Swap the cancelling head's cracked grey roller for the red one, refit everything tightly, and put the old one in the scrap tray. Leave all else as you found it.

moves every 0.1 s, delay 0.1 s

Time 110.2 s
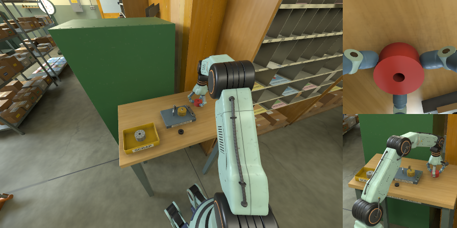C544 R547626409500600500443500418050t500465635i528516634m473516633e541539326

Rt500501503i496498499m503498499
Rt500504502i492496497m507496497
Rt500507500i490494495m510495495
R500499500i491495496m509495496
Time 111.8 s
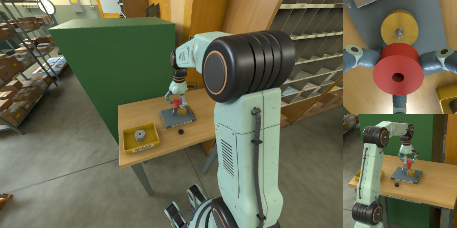C544 R508604378500600501449501414047t500467638i527515633m473515633e529519299

R489502492
hold
R500500500
R500500500t500508497i493495498m508497498
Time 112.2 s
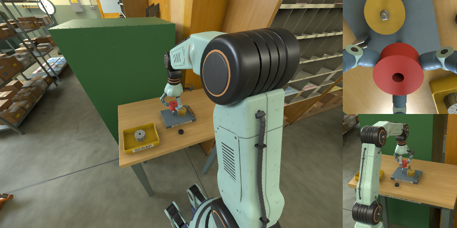C544 R504605375500600500450500414047t500467638i527515633m473515633e528518296

hold
R500502500
R500504499
R499505499
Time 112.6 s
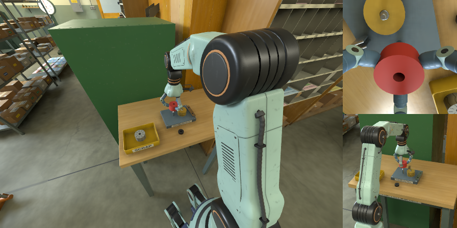C544 R504605375500600500450500414047t500467638i528515634m474516634e528518296

R499505500501500500500
R500506500
R500505500t500507497i491495496m506495497
R500505500
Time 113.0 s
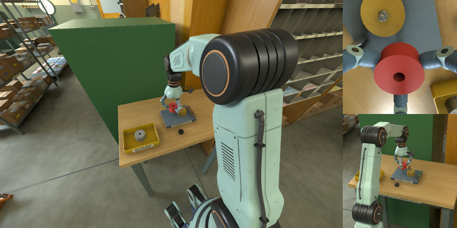C544 R503608375500600501450501414047t500467638i528515634m474516634e528518296

R500506500501500500500
R500506499
R500505500501500499500
R500505500
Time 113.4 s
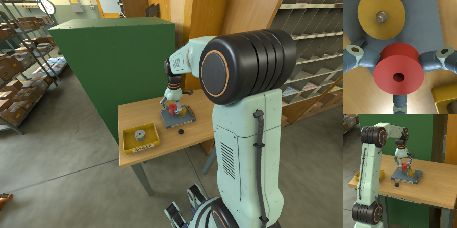C544 R503611375501600502450502414047t500467638i527516634m474515634e527518297

R500505500
R500505500
R500505500501500500500
R500506500i493495497m507496498
